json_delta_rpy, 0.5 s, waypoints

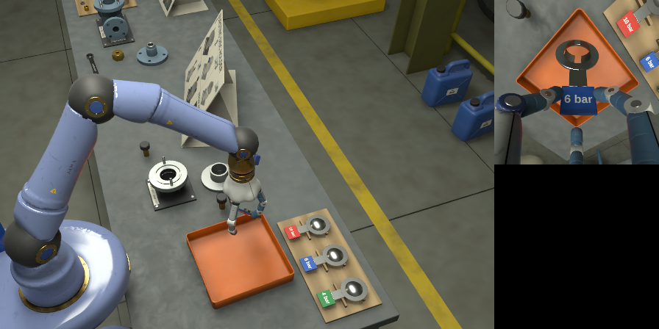R 532 31 173, -1 0 -100, 34 -94 0, 59, tips 0 -27 146, 24 19 148, -47 27 146. Base. Camera 284 -742 1222, 22 65 -73, 95 -32 0

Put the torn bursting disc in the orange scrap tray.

{"arm": {"position": {"x": -4.6, "y": -4.9, "z": -19.0}, "rotation": {"roll": 0.0, "pitch": -0.2, "yaw": -0.1}, "grip": 0.31, "thumb": {"thumb_x": 0.0, "thumb_y": 16.5, "thumb_z": -7.0}, "index": {"index_x": -18.7, "index_y": -23.1, "index_z": -11.6}, "middle": {"middle_x": -0.5, "middle_y": 0.1, "middle_z": 0.1}}, "base": {"forward": -0.1, "left": 0.0, "turn_left": 0.0}}
